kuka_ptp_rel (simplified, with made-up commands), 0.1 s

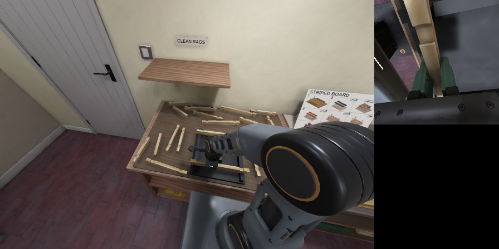R joints -26 6 142 0 32 115, 310 125 898, 0 0 -100, 100 2 0, 16. Torso joints 480. Base. Camera 17 182 1506, 66 13 -74, 20 -98 0

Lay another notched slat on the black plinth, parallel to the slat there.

PTP_REL {A1 -0.01, A2 0.74, A3 0.00, A4 0.01, A5 -0.73, A6 0.00}
GRIP(0.0)
